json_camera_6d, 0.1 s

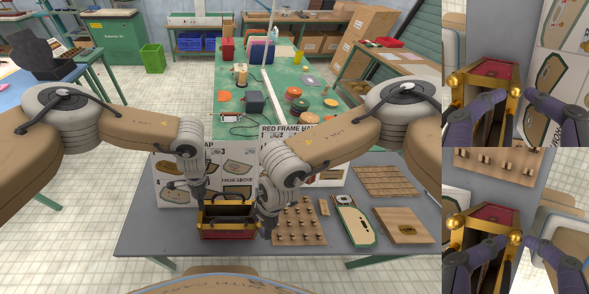R 121 246 536, 0 66 75, 22 73 -65, 19, tips 0 -18 145, 0 18 146. L -70 185 591, 0 67 74, -22 -73 65, 21, tips 0 19 145, 0 -19 146. Base. Head 0 48. Camera 729, 0 -67 -74
{"right": {"position": [0.121, 0.246, 0.536], "rotation": [0.976, -0.165, 0.145, 0.219, 0.729, -0.648], "gripper": 0.019, "thumb": [0.000, -0.018, 0.145], "index": [0.000, 0.018, 0.146]}, "left": {"position": [-0.070, 0.185, 0.591], "rotation": [-0.975, 0.166, -0.146, -0.221, -0.726, 0.652], "gripper": 0.021, "thumb": [0.000, 0.019, 0.145], "index": [0.000, -0.019, 0.146]}, "base": [0.000, 0.000, 0.000], "head": [-0.001, 0.837]}

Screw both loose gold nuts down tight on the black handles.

{"right": {"position": [0.122, 0.246, 0.537], "rotation": [0.752, -0.491, 0.439, 0.659, 0.561, -0.501], "gripper": 0.023, "thumb": [0.000, -0.020, 0.146], "index": [0.000, 0.019, 0.147]}, "left": {"position": [-0.070, 0.186, 0.591], "rotation": [-0.749, 0.492, -0.443, -0.662, -0.560, 0.498], "gripper": 0.023, "thumb": [0.000, 0.019, 0.145], "index": [0.000, -0.019, 0.146]}, "base": [0.000, 0.000, 0.000], "head": [0.000, 0.837]}
